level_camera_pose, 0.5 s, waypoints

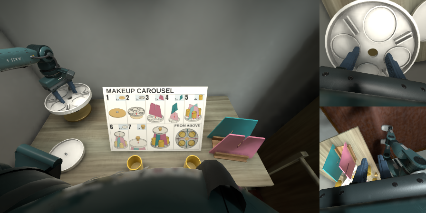R 450 341 71, -25 97 2, -8 0 -100, 25. L -436 454 477, 0 100 -1, -41 -1 -91, 63. Base. Head 19 48. Camera 622, 0 74 67, 100 0 0
R613585268475597502492500400025 L391614369500600499459499409063 B500500500 E500500

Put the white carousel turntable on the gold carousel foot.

L381630375500600499471499404056 E501500
